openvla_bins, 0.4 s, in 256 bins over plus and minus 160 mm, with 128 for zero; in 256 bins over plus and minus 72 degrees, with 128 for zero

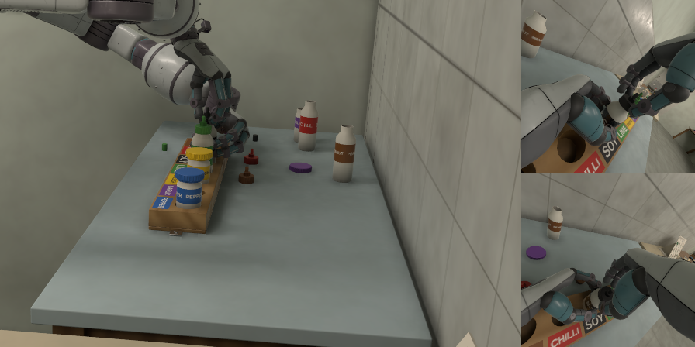R -120 -137 1794, -8 96 27, 70 25 -68, 42, tips 21 27 153, 34 89 155, 9 89 154. L -122 -67 1822, -53 49 -69, -84 -21 50, 41, tips 21 -27 153, 34 -88 154, 9 -89 154. Base. Camera 554, 7 -95 -29

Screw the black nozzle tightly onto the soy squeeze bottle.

128 127 127 134 51 105 91 128 128 128 128 128 128 128 128 128 128 128 128 128 128 128 56 128 129 129 128 128 128 128 128 128 128 128 128
